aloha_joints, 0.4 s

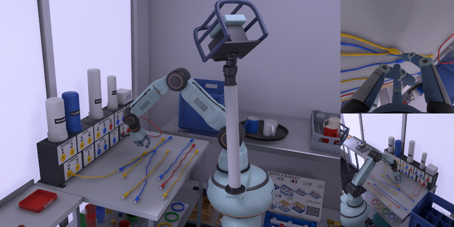R joints -2 35 95 -34 55 125, 500 -97 55, -9 -46 -88, -16 -87 47, 28, tips 0 28 102, 16 10 146, -17 9 146. Torso joints 286. Base. Camera -283 1545 889, 33 -88 -33, -93 -36 2
[-0.034, 0.613, 1.650, -0.599, 0.960, 2.189, 0.20, 0.000, 0.028, 0.102, 0.016, 0.010, 0.146, -0.017, 0.009, 0.146, 0.286, 0.000, 0.000, 0.000]

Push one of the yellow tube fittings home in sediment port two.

[-0.035, 0.623, 1.647, -0.601, 0.959, 2.205, 0.20, 0.000, 0.028, 0.102, 0.016, 0.009, 0.146, -0.017, 0.009, 0.146, 0.286, 0.000, 0.000, 0.000]
